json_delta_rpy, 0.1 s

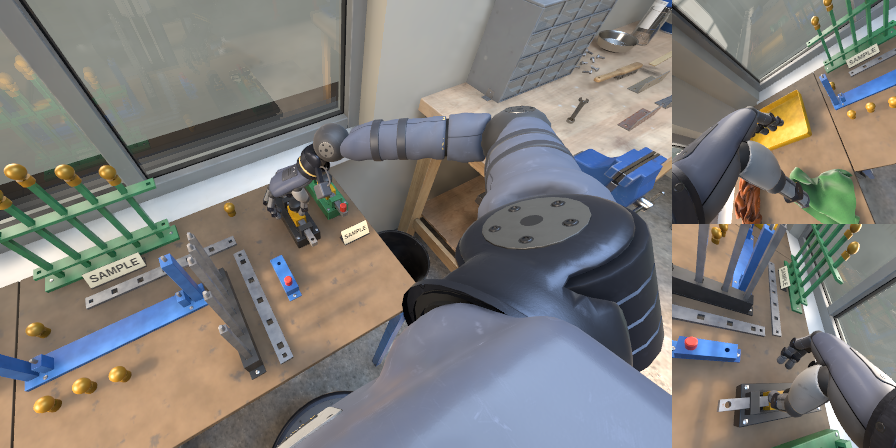R 517 -275 125, 0 0 -100, 65 76 0, 41, tips 15 19 124, 24 75 126, 6 75 126, -10 40 66, -21 39 59. L 380 479 345, 0 0 -100, -100 0 0, 96, tips 15 12 123, 21 -106 124, 4 -106 125, -13 -107 122, -28 -104 102. Base. Head -42 54. Camera 104 -49 708, 43 -39 -81, -68 -74 0

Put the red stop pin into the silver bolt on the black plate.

{"right": {"position": {"x": -15.9, "y": 15.4, "z": -5.8}, "rotation": {"roll": -0.1, "pitch": -0.1, "yaw": 4.1}}}
